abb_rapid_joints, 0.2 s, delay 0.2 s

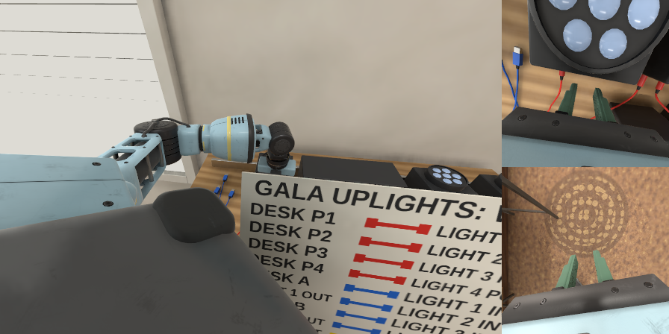R joints -23 64 63 115 -110 93 -152, 328 -614 196, 29 -15 -95, -47 -88 -1, 30. L joints 85 61 -69 96 73 -86 74, 505 392 83, 4 3 -100, 66 -75 0, 31. Torso joints 438. Base. Head 52 40. Camera 149 67 579, 47 60 -64, 79 -62 0
T_ROB_R: MoveAbsJ [-23.0,63.8,62.6,115.3,-110.3,92.5,-151.7], vmax, fine, tool0;
T_ROB_R: g_MoveTo 29.9;
T_ROB_L: MoveAbsJ [84.8,60.6,-69.2,95.9,73.4,-86.3,74.5], vmax, fine, tool0;
T_ROB_L: g_MoveTo 30.7;
Set_torso [437.6];
Set_base [0.0,0.0,0.0];
Set_head [52.0,40.0];

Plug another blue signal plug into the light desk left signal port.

T_ROB_L: MoveAbsJ [78.7,76.0,-67.8,104.5,76.7,-79.6,65.7], vmax, fine, tool0;
Set_base [0.2,0.1,0.0];
